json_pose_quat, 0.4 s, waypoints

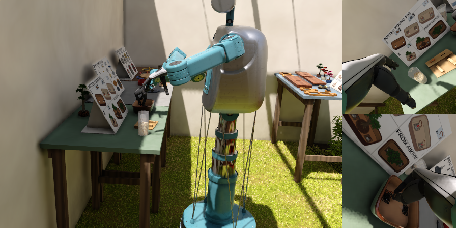R 521 -283 65, -6 -21 -97, 98 -20 -2, 0, tips 15 38 124, 17 51 126, 6 44 69. L 395 109 243, 0 0 -100, -100 0 0, 96, tips 15 12 123, 21 -106 124, 4 -106 125. Base. Camera 243 1847 678, 4 -95 -30, -100 -5 4
{"right": {"position": [0.521, -0.283, 0.065], "rotation": [0.063, 0.768, 0.631, -0.093], "gripper": 0.000, "thumb": [0.015, 0.038, 0.124], "index": [0.017, 0.051, 0.126], "middle": [0.006, 0.044, 0.069]}, "left": {"position": [0.395, 0.109, 0.243], "rotation": [0.000, 0.707, -0.707, 0.000], "gripper": 0.096, "thumb": [0.015, 0.012, 0.123], "index": [0.021, -0.106, 0.124], "middle": [0.004, -0.106, 0.125]}, "base": [0.000, 0.000, 0.000]}

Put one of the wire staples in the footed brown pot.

{"right": {"position": [0.520, -0.284, 0.062], "rotation": [0.062, 0.769, 0.630, -0.090], "thumb": [0.015, 0.042, 0.123], "index": [0.018, 0.047, 0.125]}}
